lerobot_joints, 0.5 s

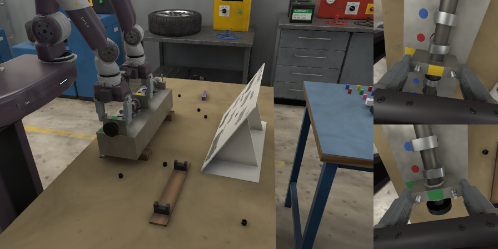R joints -41 22 34 97 0 26 132, 333 50 175, 0 0 -100, 100 -1 0, 84. L joints 13 9 43 111 0 17 -103, 335 250 175, 0 0 -100, 100 0 0, 84. Torso joints 798. Base. Camera 761 -715 627, -21 85 -49, 97 24 0
{"right_j1.pos": -41.3, "right_j2.pos": 22.4, "right_j3.pos": 34.2, "right_j4.pos": 97.3, "right_j5.pos": -0.5, "right_j6.pos": 26.1, "right_j7.pos": 132.0, "right_grip.pos": 89, "left_j1.pos": 12.5, "left_j2.pos": 8.7, "left_j3.pos": 43.4, "left_j4.pos": 111.3, "left_j5.pos": 0.5, "left_j6.pos": 16.6, "left_j7.pos": -103.2, "left_grip.pos": 89, "t1.pos": 798.2, "forward.pos": 0.0, "left.pos": 0.0, "turn_left.pos": 0.0}

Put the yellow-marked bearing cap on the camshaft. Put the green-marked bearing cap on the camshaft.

{"right_j1.pos": -41.3, "right_j2.pos": 22.3, "right_j3.pos": 34.2, "right_j4.pos": 97.4, "right_j5.pos": -0.4, "right_j6.pos": 26.2, "right_j7.pos": 132.0, "right_grip.pos": 100, "left_j1.pos": 12.6, "left_j2.pos": 8.4, "left_j3.pos": 43.4, "left_j4.pos": 111.6, "left_j5.pos": 0.5, "left_j6.pos": 16.7, "left_j7.pos": -103.2, "left_grip.pos": 100, "t1.pos": 798.1, "forward.pos": 0.0, "left.pos": 0.0, "turn_left.pos": 0.0}
